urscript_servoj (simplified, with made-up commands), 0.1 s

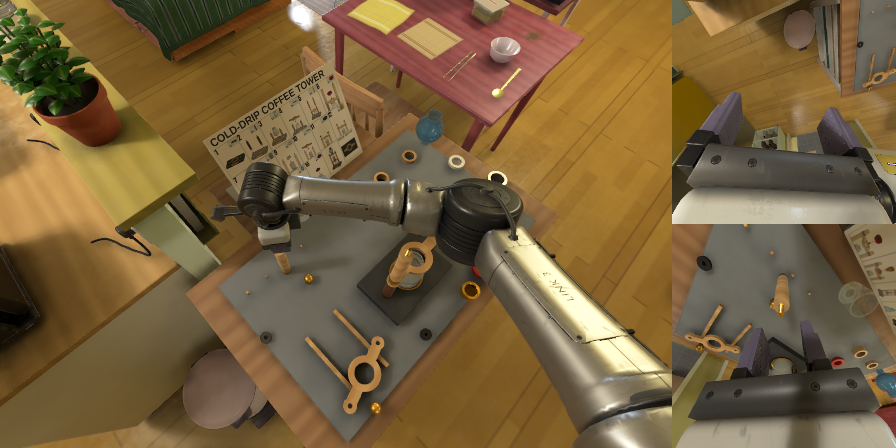R joints 65 10 -83 79 -114 88 165, 524 24 212, -1 0 -100, 99 -11 -1, 40. L joints 22 112 -8 115 115 -95 21, 331 498 570, 0 0 -100, 0 -100 0, 94. Torso joints 749. Base. Head -15 63. Camera 221 -16 838, 43 -11 -89, -25 -97 0
right: servoj([1.1321, 0.1704, -1.4498, 1.3843, -1.9964, 1.5333, 2.8817])
right: rq_move(146)
left: servoj([0.3837, 1.9486, -0.1396, 2.0107, 2.0003, -1.6520, 0.3597])
left: rq_move(0)
set_torso([0.749])
set_base([0.000, 0.000, 0.0000])
set_head([-0.2551, 1.1051])

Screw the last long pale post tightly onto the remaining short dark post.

right: servoj([1.1197, 0.1256, -1.4593, 1.3315, -2.0151, 1.5130, 2.8813])
left: servoj([0.3849, 1.9479, -0.1404, 2.0108, 2.0007, -1.6516, 0.3597])
set_base([0.000, 0.000, 0.0003])
set_head([-0.2522, 1.1045])
